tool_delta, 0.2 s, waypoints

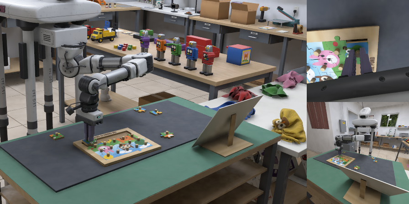R -224 704 1531, 0 100 0, -75 0 66, 10. Base. Camera 750, 2 33 94, 100 -5 0

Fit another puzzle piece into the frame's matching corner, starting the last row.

R501500500500500500490 B500500500
